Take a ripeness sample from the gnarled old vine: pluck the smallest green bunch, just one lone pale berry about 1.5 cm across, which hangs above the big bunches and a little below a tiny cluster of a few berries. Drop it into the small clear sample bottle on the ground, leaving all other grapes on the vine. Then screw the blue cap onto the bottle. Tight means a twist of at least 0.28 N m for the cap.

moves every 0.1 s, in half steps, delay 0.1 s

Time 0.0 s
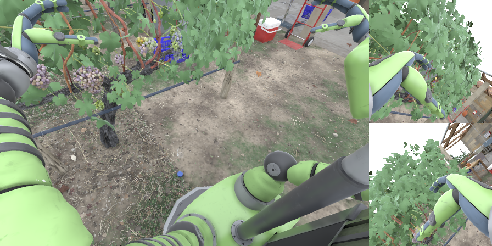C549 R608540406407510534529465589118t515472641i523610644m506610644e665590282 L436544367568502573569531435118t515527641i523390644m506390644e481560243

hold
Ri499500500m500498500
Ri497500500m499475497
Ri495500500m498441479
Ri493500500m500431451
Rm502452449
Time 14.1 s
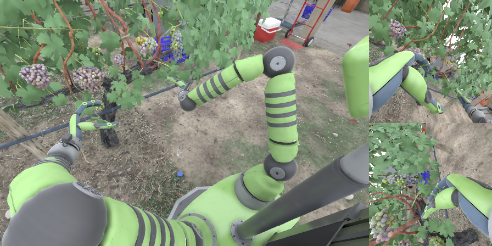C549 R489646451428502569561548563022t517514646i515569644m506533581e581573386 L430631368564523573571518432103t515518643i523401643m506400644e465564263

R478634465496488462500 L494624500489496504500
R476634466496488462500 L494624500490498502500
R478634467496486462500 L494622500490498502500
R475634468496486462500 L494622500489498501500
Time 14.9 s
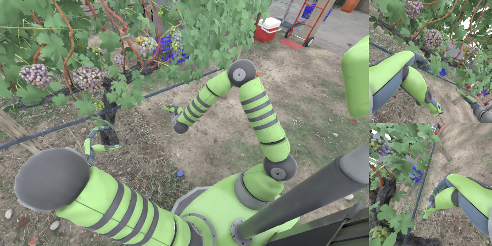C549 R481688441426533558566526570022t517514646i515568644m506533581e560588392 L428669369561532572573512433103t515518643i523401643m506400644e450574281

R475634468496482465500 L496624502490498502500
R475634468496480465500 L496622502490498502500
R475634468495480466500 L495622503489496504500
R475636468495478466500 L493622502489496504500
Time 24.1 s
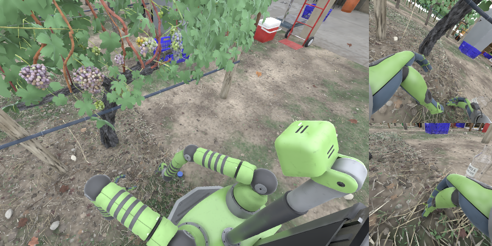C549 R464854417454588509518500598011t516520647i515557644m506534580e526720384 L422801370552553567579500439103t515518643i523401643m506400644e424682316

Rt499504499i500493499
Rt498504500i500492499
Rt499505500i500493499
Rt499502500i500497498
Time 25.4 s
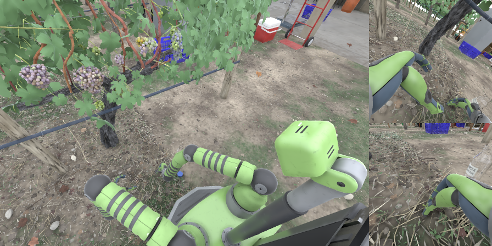C549 R464854416454588509518500598004t517524647i515551643m507535576e526720384 L422801370552553567579500439103t515518643i523401643m506400644e424682316

R500496500
R500490500
R502478501
R502466504
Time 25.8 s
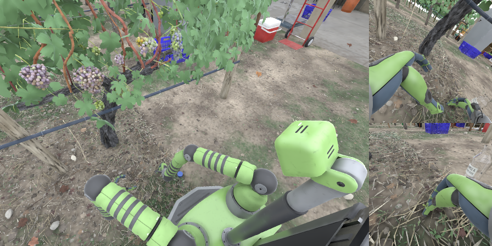C549 R464854416454588509518500598003t517524647i515551643m507535576e526719384 L422801370552553567579500439103t515518643i523401643m506400644e424682316

R506448508499502502500
R512430513500504503500
R523412520500506503500
R532400528502508504500
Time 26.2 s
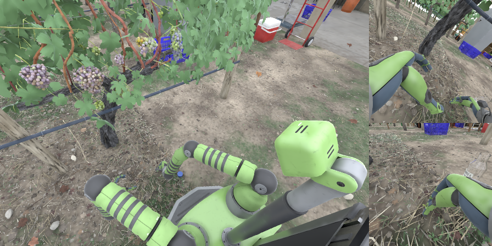C549 R466846418453588509519500598003t517524647i515551643m507535576e525713386 L422801370552553567579500438103t515518643i523401643m506400644e424682316

R538392533502508504500
R542388537502510507500
R547390541502510507500
R553398543502512507500
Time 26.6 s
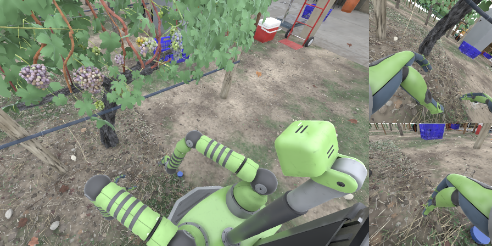C549 R471829423451587512524500597003t517524647i515551643m507535576e527697392 L422801370552553567579500438103t515518643i523401643m506400644e424682316

R560412553502512507500
R569428560502512507500
R580446570502514507500
R587460576502514507500
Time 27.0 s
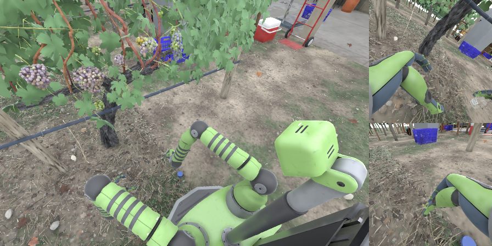C549 R482814433449584517531500595003t517524647i515551643m507535576e535680400 L422801370552553567579500438103t515518643i523401643m506400644e424682316

R593468581502516507500
R595470583503516508500
R595472583503516508500
R595474580503514508500
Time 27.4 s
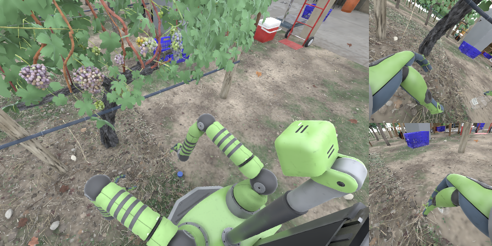C549 R497810446447582523539500592003t517524647i515551643m507535576e544676408 L422801370552553567579500439103t515518643i523401643m506400644e424682316

R586474575502514507500
R577478564502512507500
R557482550
R541486535502506504500
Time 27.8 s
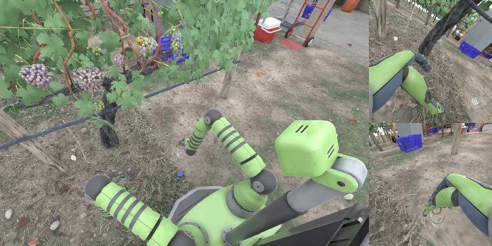C549 R509806457446579527545500589003t517524647i515551643m507535576e554673414 L422801370552553567579500439103t515518643i523401643m506400644e424682316

R523492520
hold
Ri501494498m500500496
hold
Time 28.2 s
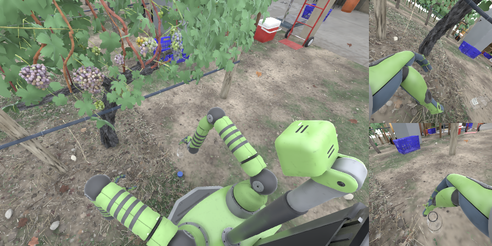C549 R512805460445579528546501589003t517524647i515551643m507535576e556672415 L422801370552553567579500439103t515518643i523401643m506400644e424682316

hold
R503504500
R506514500i500494498m500500496
R510530501
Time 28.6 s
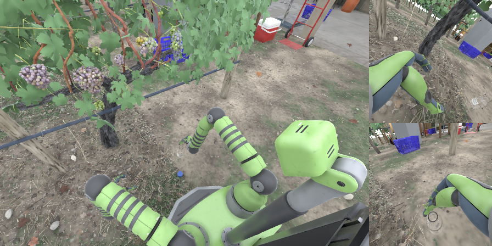C549 R512806460445579528546500589004t516525647i516551644m506535574e556673416 L422801370552553567579500438103t515518643i523401643m506400644e424682316

R511542502
R511550502503502500500m501500496
R509550502
R507544498
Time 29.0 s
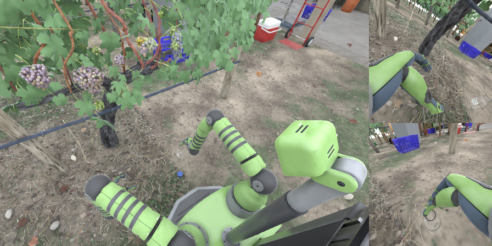C549 R514813460446579529547500588004t516525647i515551644m507535572e555680417 L422801370552553567579500439103t515518643i523401643m506400644e424682316

R504536501500500500500
R503526500
R500516500
hold
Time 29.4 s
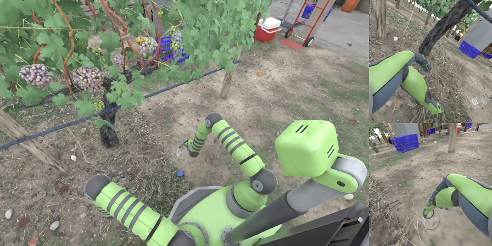C549 R514818460446579529547500588004t516525647i515551644m507535572e555685417 L422801370552553567579500439103t515518643i523401643m506400644e424682316

hold
R500500500
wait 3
Rm500501496
Rt499501501i500503501m500499501
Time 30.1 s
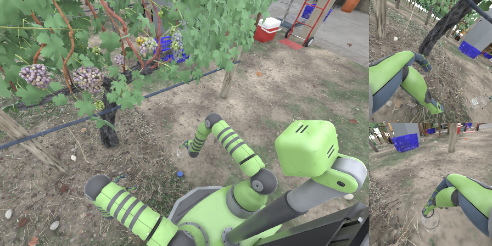C549 R514819460446579529547500588004t516525647i515551644m507536572e555685417 L422801370552553567579500439103t515518643i523401643m506400644e424682316

Rt499486502i499524504m499498521
Rt499462499i503539504m498527560
Rt498450493i506550499m498566568
Rt500467494i506536496
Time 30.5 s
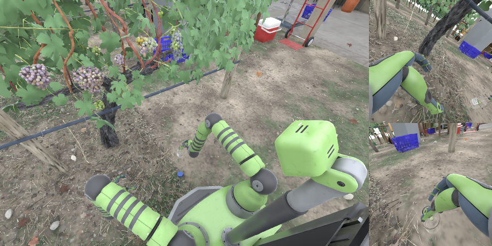C549 R514819460446579529547500588044t516503649i516581649m505542615e555685417 L422801370552553567579500439103t515518643i523401643m506400644e424682316

Rt501486497i506520496m502550514
Rt500492497i503508498m502522501
hold
Rm500505500
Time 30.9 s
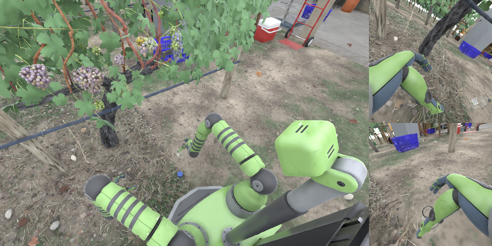C549 R514819460446579529547500588118t515475642i523610644m506609644e555685417 L422801370552553567579500439103t515518643i523401643m506400644e424682316

hold
hold
Rt500499500
hold
hold
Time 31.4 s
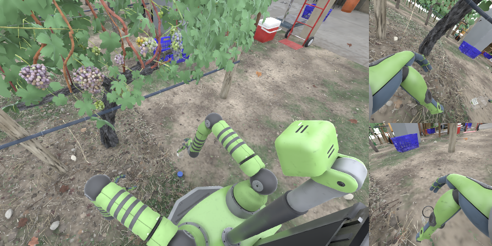C549 R514819460446579529547500588118t515472641i523610644m506610644e555685417 L422801370552553567579500439103t515518643i523401643m506400644e424682316

hold
R501492498t500503501i500497500m500497500
R501484498t500508502i500492500m500492500
R501472496503496497500t500511502i500489500m500489500
R499464492505490494500t500510504i500489500m500488500
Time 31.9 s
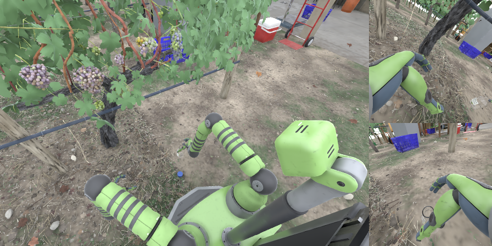C549 R514818460446579529547500588113t515477642i523605644m506605644e555684417 L422801370552553567579500439103t515518643i523401643m506400644e424682316

R499464483508482488500t500512501i500489500m500488500
R498470477510474485500t500510500i500489500m500488500
R497478470513466479500t500506498i500490500m500495500
R496486465515462476500t500504500i500495500m500495500
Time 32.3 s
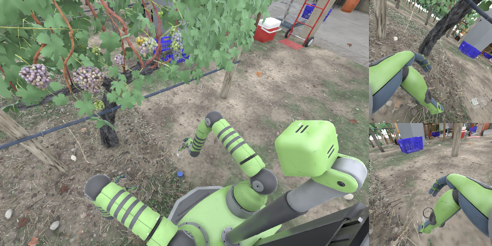C549 R514813457448581527538493592084t515492644i523590644m506590644e553679415 L422801370552553567579500439103t515518643i523401643m506400644e424682316

R496488462517458475500t499502503i501500500m500499500
R496490462517458475500t500501502i500499500m500497500
R497494460515458473500t500499497i500498500m500498500
R497496460515458473500t500499497
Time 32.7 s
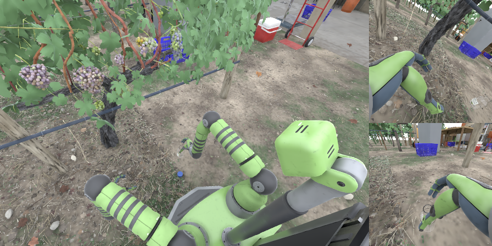C549 R514811451454586523515481597079t515493647i523587644m506587644e548677411 L422801370552553567579500439103t515518643i523401643m506400644e424682316

R496500459514456475500
R496502462513454476500
R496502462511454478500t500502500e470498474
R496504462511454478500t500502500e470498474
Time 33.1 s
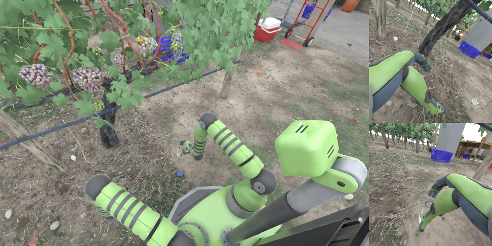C549 R514812445461590520488474596079t515492644i523586644m506586644e544676407 L422801370552553567579500439103t515518643i523401643m506400644e424682316

R496504462511454478500t500502500
R496506462510454477500t500502500
R496510459508454478500t500503501
R497512460508452478500i500498500m500498500
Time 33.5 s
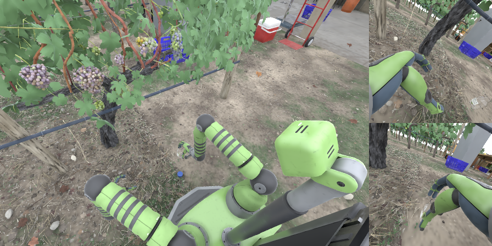C549 R513813440467593517464471589077t515494644i523585644m506586644e540676404 L422801370552553567579500439103t515518643i523401643m506400644e424682316

R497516460507452480500t500501500i500500499m500499500
R496518462504452480500t500502500i500498499
R494520461504452480500t500500499i500501500
R495522464503452481500
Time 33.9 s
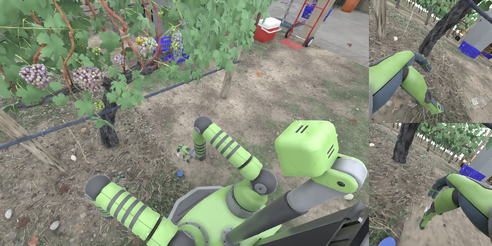C549 R513816432475596512437474573073t515496644i523584643m506585644e536676401 L422801370552553567579500439103t515518643i523401643m506400644e424682316

R496524462503452481500
R496524462503450481500t500499500e482514484
R496526462502450483500e482514484
R496526462500450482500e483516486
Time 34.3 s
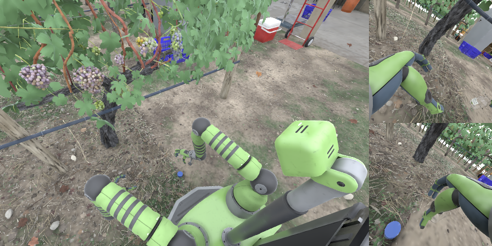C549 R513820426483598509417481553074t515496644i523585644m506585644e533678398 L422801370552553567579500438103t515518643i523401643m506400644e424682316

R499530462499450483500e486518488
R496530462498450485500e488518489
R496530462496450483500
R496530462495452485500
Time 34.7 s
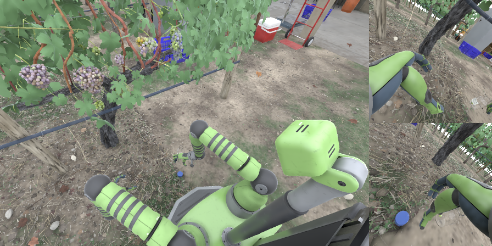C549 R512825420490599505405489528074t515496644i523585644m506585644e531681396 L422801370552553567579500439103t515518643i523401643m506400644e424682316

R497530463496454486500
R496526468496460489500
R497520476498468490500
R497514482498478493500
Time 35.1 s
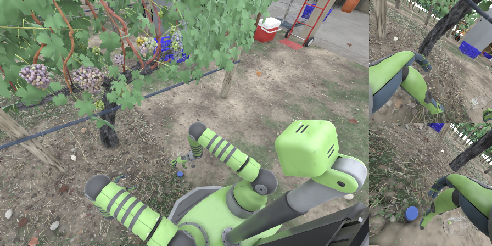C549 R512829415497600501400496506074t515496644i523585644m506585644e530683395 L422801370552553567579500439103t515518643i523401643m506400644e424682316

hold
R500502494498494499500
hold
hold
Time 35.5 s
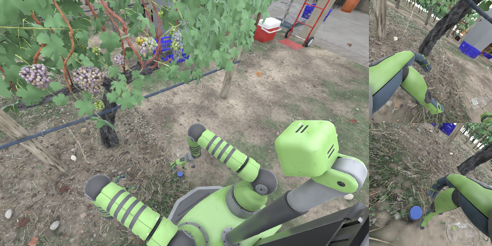C549 R512831412500600500400500496074t515496644i523585644m506585644e529684395 L422801370552553567579500439103t515518643i523401643m506400644e424682316

hold
R501506498
R503516497
R505536494e496542499
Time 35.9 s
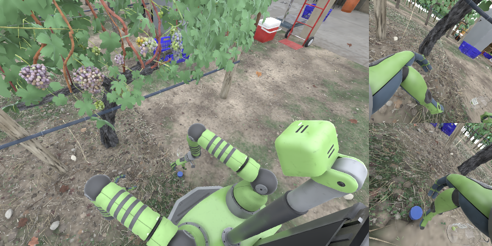C549 R512832412500600500400500496074t515496644i523585644m506585644e530685395 L422801370552553567579500439103t515518643i523401643m506400644e424682316

R508554491e496556499
R509566489e496568499 Le500500500
R508570488
R505564491
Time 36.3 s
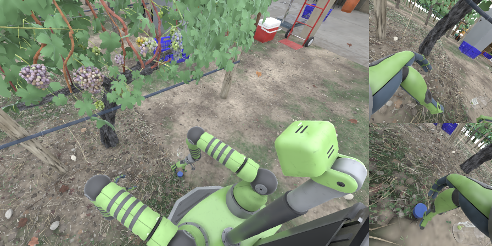C549 R513841411500600500400500496074t515496644i523585644m506585644e529694395 L422801370552553567579500439103t515518643i523401643m506400644e424682316

R504556493
R503546497
R500538500
R503530500
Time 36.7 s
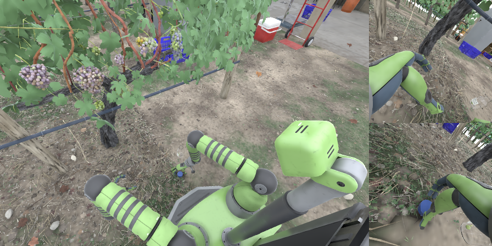C549 R514850410500600500400500496074t515496644i523585644m506585644e530702395 L422801370552553567579500439103t515518643i523401643m506400644e424682316

R502520501
hold
R500504500
hold
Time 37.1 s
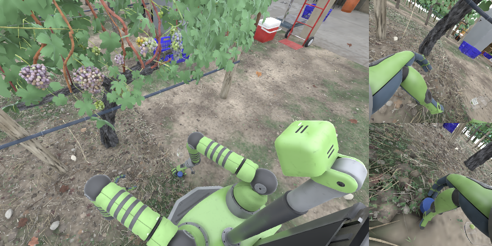C549 R514852410500600500400500496074t515496644i523585644m506585644e531705396 L422801370552553567579500439103t515518643i523401643m506400644e424682316

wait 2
R500498503t500502500i500497500m500497499
R499498504t500504501i500495500m500495500
Rt500505501i500495500m500495500
Rt500505501i500495500m500495500
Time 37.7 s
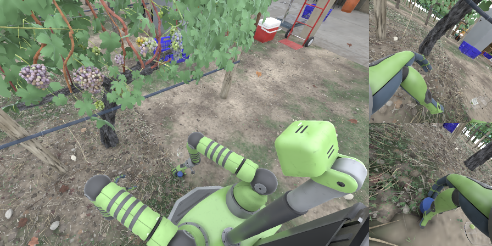C549 R514852411500600500400500496067t515499645i523581644m506581644e531705396 L422801370552553567579500439103t515518643i523401643m506400644e424682316

Rt500504500i500495500m500495500
Rt500504500i500495500m500495500
Rt499505501i500495500m500495500
Rt499505501i500495500m500495500
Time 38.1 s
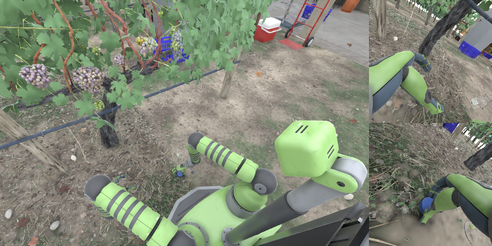C549 R514852411500600500400500496055t515505646i523575644m506575644e531705396 L422801370552553567579500439103t515518643i523401643m506400644e424682316

Rt500505501i500495500m500495500
Rt500504500i500495500m500495500
Rt500501500i500499500m500499500
Rt500507501i500496499m500499499
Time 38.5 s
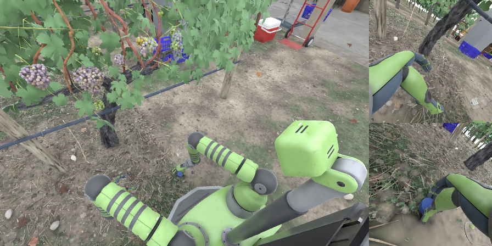C549 R514852411500600500400500496050t515507646i523572644m506571644e531705396 L422801370552553567579500439103t515518643i523401643m506400644e424682316

Rt500513502i499493498m500497498
Rt501515502i499491497m500496498
Rt501515502i499490498m500494499
hold
Rt501513501i499490498
Rm500494498
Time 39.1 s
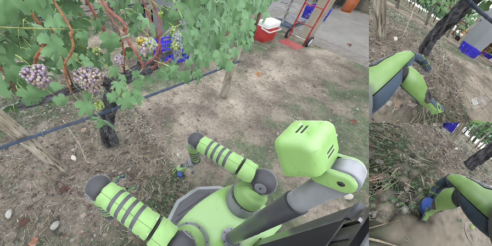C549 R514852411500600500400500496047t514509646i523571644m506571644e531705396 L422801370552553567579500439103t515518643i523401643m506400644e424682316

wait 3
R500492500
R500484500
R500466503501498498500e493472496 L503498503
R499450507501494498500e491454495 L508498507
R495432514501486496500e491436495 L521502521500502500500
